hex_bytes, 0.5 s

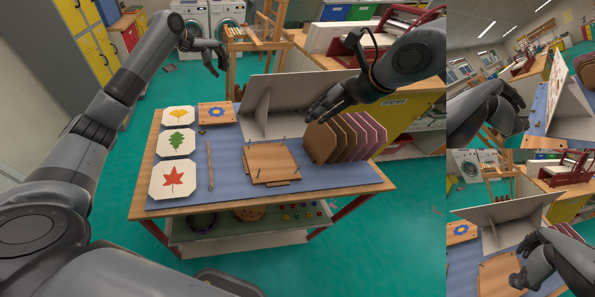R 240 277 369, -52 85 3, 54 30 79, 41, tips 17 16 124, 26 74 125, 6 74 125, -15 74 121. L -11 268 625, 38 92 4, -73 33 -60, 20, tips 17 -28 124, 25 -65 124, 6 -65 124, -14 -66 121. Base. Head 17 48. Camera 518, 0 74 67, 100 0 0

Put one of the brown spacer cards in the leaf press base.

81D7E88E59AFB06AF2D8B8008777F57F579C7F58007A77FB8037AF8026ACDB49A5980888924C98800800800800800800800800800800800800800800800800800
